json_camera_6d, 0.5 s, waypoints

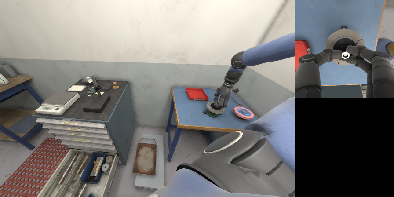R 548 51 782, 1 79 62, -22 61 -77, 8, tips 0 -17 158, 15 13 159, -15 13 159. Base. Head -32 38. Camera 629, 0 -78 -63
{"arm": {"position": [0.548, 0.051, 0.782], "rotation": [0.976, 0.128, -0.174, -0.216, 0.606, -0.766], "gripper": 0.008, "thumb": [0.000, -0.017, 0.158], "index": [0.015, 0.013, 0.159], "middle": [-0.015, 0.013, 0.159]}, "base": [0.000, 0.000, 0.000], "head": [-0.550, 0.671]}

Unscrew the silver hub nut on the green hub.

{"arm": {"position": [0.548, 0.051, 0.782], "rotation": [0.696, -0.450, 0.560, 0.718, 0.431, -0.546], "gripper": 0.005, "thumb": [0.000, -0.015, 0.157], "index": [0.015, 0.013, 0.159], "middle": [-0.015, 0.012, 0.159]}, "base": [0.000, 0.000, 0.000], "head": [-0.548, 0.671]}
